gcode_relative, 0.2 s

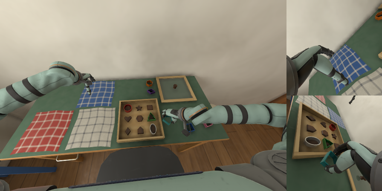R 316 -172 883, 0 0 -100, 72 70 0, 39, tips 13 12 104, 17 64 105, 3 64 105. L 501 251 998, 0 0 -100, -100 0 0, 81, tips 13 10 103, 18 -89 104, 3 -90 105. Base. Head -5 50. Camera 103 -7 1423, 59 -6 -81, -9 -100 1

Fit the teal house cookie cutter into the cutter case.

T1 G91 G1 X-5.3 Y23.0 Z-0.5 A-0.1 B0.2 C7.2 S24.3
